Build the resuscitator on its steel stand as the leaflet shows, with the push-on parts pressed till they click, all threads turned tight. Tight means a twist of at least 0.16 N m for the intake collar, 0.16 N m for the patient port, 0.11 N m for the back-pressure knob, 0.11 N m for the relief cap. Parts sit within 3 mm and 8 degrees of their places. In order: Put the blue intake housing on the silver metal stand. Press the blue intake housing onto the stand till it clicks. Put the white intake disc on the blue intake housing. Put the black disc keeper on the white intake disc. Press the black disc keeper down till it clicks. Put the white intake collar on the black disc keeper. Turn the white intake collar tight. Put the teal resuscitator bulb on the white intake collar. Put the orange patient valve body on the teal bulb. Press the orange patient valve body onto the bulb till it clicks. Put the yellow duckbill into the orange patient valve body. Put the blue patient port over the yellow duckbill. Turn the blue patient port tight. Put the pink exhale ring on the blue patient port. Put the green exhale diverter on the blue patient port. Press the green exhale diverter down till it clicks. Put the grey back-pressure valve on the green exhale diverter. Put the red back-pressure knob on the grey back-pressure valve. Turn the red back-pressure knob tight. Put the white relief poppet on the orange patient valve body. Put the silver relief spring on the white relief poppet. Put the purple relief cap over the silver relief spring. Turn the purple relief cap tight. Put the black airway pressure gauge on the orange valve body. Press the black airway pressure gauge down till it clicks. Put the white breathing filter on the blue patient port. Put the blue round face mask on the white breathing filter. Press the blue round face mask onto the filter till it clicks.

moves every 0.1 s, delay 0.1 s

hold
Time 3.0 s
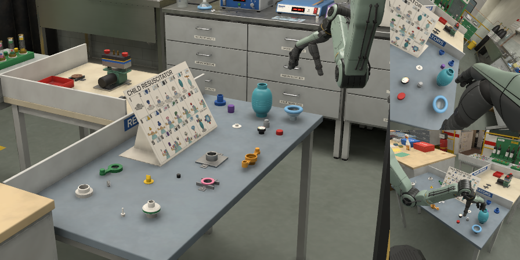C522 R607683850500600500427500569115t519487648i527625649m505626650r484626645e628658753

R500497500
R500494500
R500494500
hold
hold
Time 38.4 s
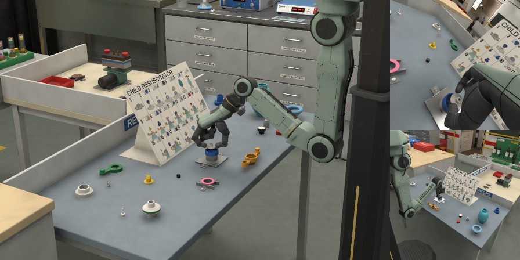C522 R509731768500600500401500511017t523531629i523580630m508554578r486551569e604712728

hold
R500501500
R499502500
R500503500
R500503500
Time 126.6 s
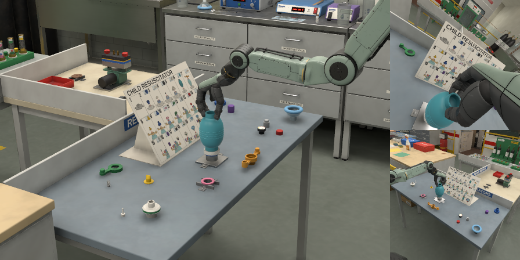C522 R509697769498600501428498569031t519527649i532577649m507579648r487551568e609638707

R502500500t500499500i500499500m500500499
Ri500500499
Rt500499500i499500500m500501500
Ri499500500
Rt500498499i500502500m500502500
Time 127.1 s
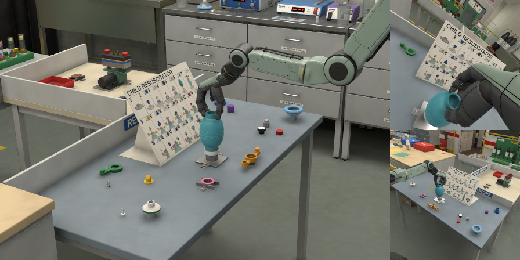C522 R510697769499600500428499569036t519525649i532579649m507581648r487551568e609638707

Rt500494499i500507500m500508500r500499503
Rt500496500i499509500m500511501r500498507
Rt500499500i499508500m501508501r500497508
Rt500503500i499503500m501503501r500498508
Rm501499501
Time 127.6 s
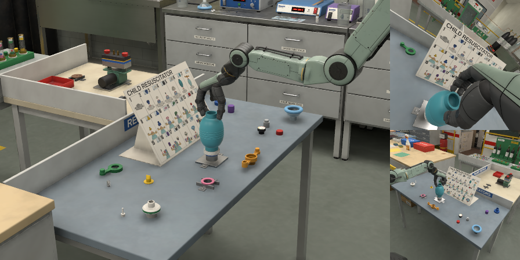C522 R510697769500600500428500569050t519520649i531588650m508591649r487549574e609638707

Ri500499500m500497500r500500503
Rr500500502
Rt500501500m500498500
R500498500
R500490500
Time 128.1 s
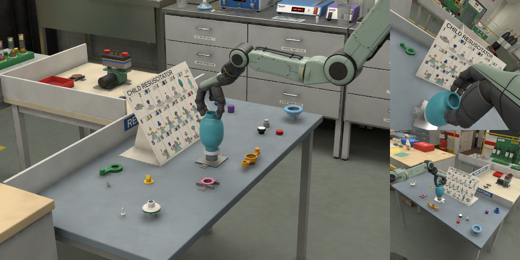C522 R510697769500600500428500569046t519523648i531589650m508588649r487548579e609638707

R502482499t500497500i500503500m500503500
R513478497500499500500t500496500i500504500m500505500
R527481495
R538491493500498500500
R545502492500497499500
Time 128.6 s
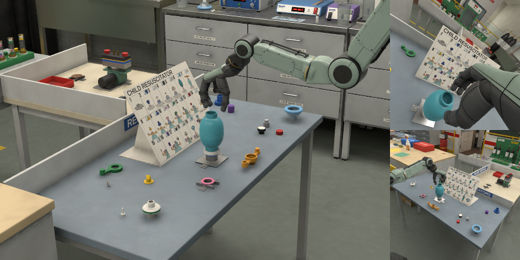C522 R515688768500600500427500568052t519521648i531592650m508592650r487548580e614641705

R545514492500497499500
R541524492499496500500
R535533494499496500500
R528539495500497499500
R520544496500497499500
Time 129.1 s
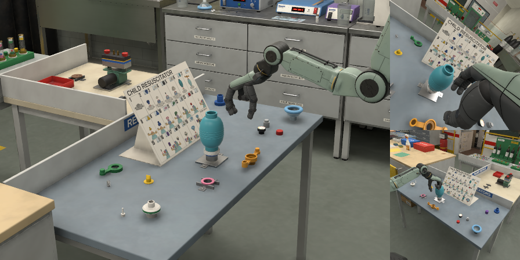C522 R538697763499600500423499563053t519520648i531592650m508593650r487548580e633649696

R514546497500497500500
R509543498500497500500
R505538499500498500500
R502530500
R501523500
